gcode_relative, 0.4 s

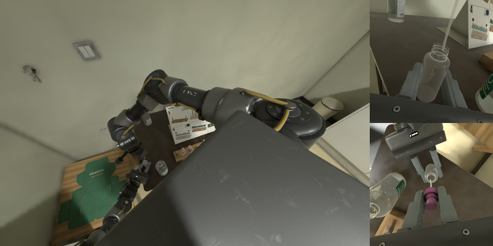R 464 -46 164, 1 1 -100, 93 36 1, 21. L 467 -50 38, 47 -86 -22, -88 -48 0, 31. Base. Head -44 54. Camera 102 -51 864, 42 -41 -81, -70 -72 0

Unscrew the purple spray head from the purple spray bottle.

T1 G91 G1 X28.7 Y-21.0 Z28.0 A-0.5 B0.1 C-18.4 S12.4
T2 G91 G1 X0.0 Y0.0 Z0.0 A0.0 B0.0 C0.0 S51.4
